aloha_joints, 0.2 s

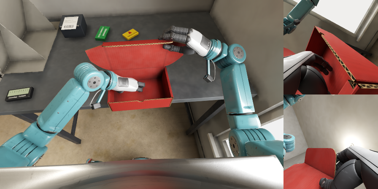R joints 26 15 -2 93 117 -69 -93, 495 -97 1071, 41 86 -30, -19 40 90, 24, tips 20 31 123, 21 78 126, 5 63 124. L joints 27 20 -39 110 42 -70 -48, 442 36 868, 38 -1 -92, -4 100 -3, 71, tips 14 -3 124, 20 -89 125, 4 -89 125. Torso joints 329. Base. Camera 124 -3 1368, 51 -2 -86, -4 -100 0
[0.480, 0.343, -0.673, 1.920, 0.735, -1.222, -0.846, 0.74, 0.014, -0.003, 0.124, 0.020, -0.089, 0.125, 0.004, -0.089, 0.125, 0.447, 0.262, -0.038, 1.625, 2.045, -1.207, -1.618, 0.25, 0.020, 0.031, 0.123, 0.021, 0.078, 0.126, 0.005, 0.063, 0.124, 0.329, 0.000, 0.000, 0.000]

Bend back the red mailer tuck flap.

[0.476, 0.341, -0.679, 1.871, 0.734, -1.198, -0.873, 0.71, 0.015, -0.005, 0.124, 0.021, -0.089, 0.126, 0.004, -0.089, 0.125, 0.455, 0.304, -0.076, 1.635, 2.045, -1.148, -1.445, 0.46, 0.008, 0.005, 0.123, 0.021, 0.067, 0.122, 0.005, 0.070, 0.125, 0.328, 0.000, 0.000, 0.000]
